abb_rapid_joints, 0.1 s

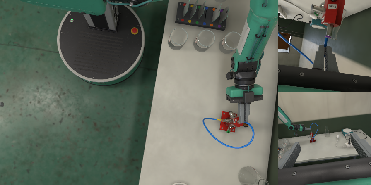R joints 60 29 -26 107 -73 61 -28, 565 -44 455, 8 99 -7, 99 -7 9, 110. L joints -5 131 -62 116 118 46 7, 421 700 183, 89 24 -38, -26 96 -1, 4. Torso joints 645. Camera 490 330 1169, -10 -1 -99, -17 99 0
T_ROB_R: MoveAbsJ [59.5,28.5,-25.8,107.3,-73.3,61.3,-28.2], vmax, fine, tool0;
T_ROB_R: g_MoveTo 110.0;
T_ROB_L: MoveAbsJ [-5.1,130.7,-61.9,116.4,117.6,46.0,7.2], vmax, fine, tool0;
T_ROB_L: g_MoveTo 4.4;
Set_torso [645.1];

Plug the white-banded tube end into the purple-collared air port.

T_ROB_L: MoveAbsJ [-5.2,130.6,-61.9,116.3,117.5,45.9,7.3], vmax, fine, tool0;
T_ROB_L: g_MoveTo 0.0;
